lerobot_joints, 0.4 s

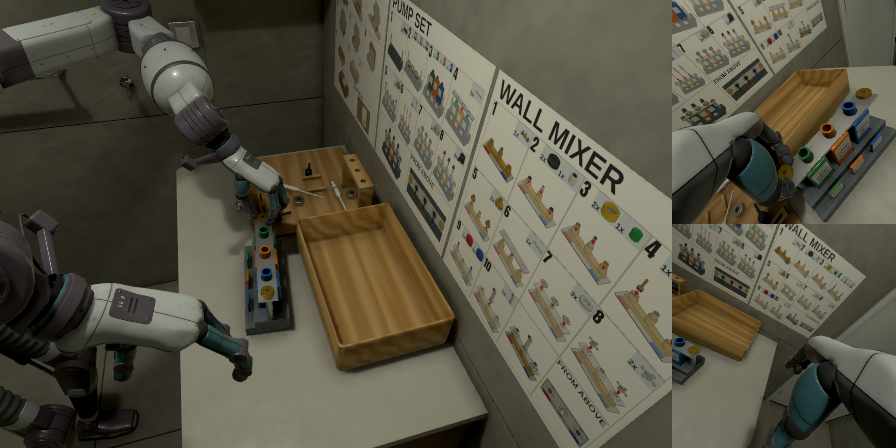R joints 61 61 -17 125 60 -99 38, 612 -354 1210, 1 0 -100, 100 0 1, 119, tips 21 -14 152, 30 130 154, 6 130 154. L joints 109 50 -101 116 54 -61 64, 689 125 1029, -2 -1 -100, -97 23 2, 20, tips 20 -37 154, 35 -77 155, 9 -77 155. Torso joints 514. Camera 765 -637 1711, 10 72 -69, 99 -11 2
{"right_j1.pos": 61.4, "right_j2.pos": 60.5, "right_j3.pos": -16.8, "right_j4.pos": 124.6, "right_j5.pos": 60.5, "right_j6.pos": -98.9, "right_j7.pos": 38.3, "right_grip.pos": 100, "right_thumb_x.pos": 21.3, "right_thumb_y.pos": -13.7, "right_thumb_z.pos": 151.9, "right_index_x.pos": 29.9, "right_index_y.pos": 129.7, "right_index_z.pos": 153.6, "right_middle_x.pos": 5.8, "right_middle_y.pos": 130.3, "right_middle_z.pos": 154.5, "left_j1.pos": 109.3, "left_j2.pos": 50.4, "left_j3.pos": -100.8, "left_j4.pos": 116.2, "left_j5.pos": 54.5, "left_j6.pos": -60.8, "left_j7.pos": 63.7, "left_grip.pos": 17, "left_thumb_x.pos": 20.4, "left_thumb_y.pos": -36.6, "left_thumb_z.pos": 153.8, "left_index_x.pos": 35.1, "left_index_y.pos": -76.7, "left_index_z.pos": 155.5, "left_middle_x.pos": 8.9, "left_middle_y.pos": -77.3, "left_middle_z.pos": 155.2, "t1.pos": 514.3}

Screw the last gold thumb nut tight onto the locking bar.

{"right_j1.pos": 61.3, "right_j2.pos": 60.6, "right_j3.pos": -16.7, "right_j4.pos": 124.6, "right_j5.pos": 60.5, "right_j6.pos": -98.8, "right_j7.pos": 38.2, "right_grip.pos": 100, "right_thumb_x.pos": 21.2, "right_thumb_y.pos": -13.5, "right_thumb_z.pos": 151.9, "right_index_x.pos": 30.0, "right_index_y.pos": 129.5, "right_index_z.pos": 153.6, "right_middle_x.pos": 5.7, "right_middle_y.pos": 130.2, "right_middle_z.pos": 154.5, "left_j1.pos": 107.0, "left_j2.pos": 39.3, "left_j3.pos": -97.8, "left_j4.pos": 113.7, "left_j5.pos": 52.2, "left_j6.pos": -95.7, "left_j7.pos": 110.6, "left_grip.pos": 23, "left_thumb_x.pos": 21.1, "left_thumb_y.pos": -37.2, "left_thumb_z.pos": 153.8, "left_index_x.pos": 34.2, "left_index_y.pos": -78.6, "left_index_z.pos": 155.0, "left_middle_x.pos": 8.9, "left_middle_y.pos": -79.9, "left_middle_z.pos": 154.3, "t1.pos": 514.5}
